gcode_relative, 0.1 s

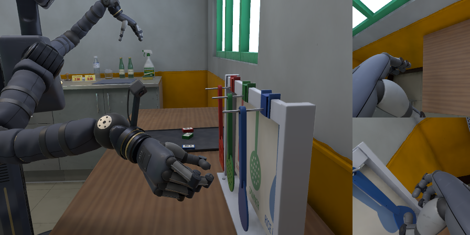R 299 -848 170, 85 -41 -34, -44 -90 1, 18, tips 17 24 107, 17 69 107, 6 43 74, -9 40 66, -22 39 59. L 527 307 438, 0 0 -100, -100 0 0, 96, tips 15 12 123, 21 -106 124, 4 -106 125, -13 -107 122, -28 -104 102. Base. Camera 59 -1209 377, 42 87 -24, 90 -44 -3

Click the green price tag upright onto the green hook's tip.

G4 P0
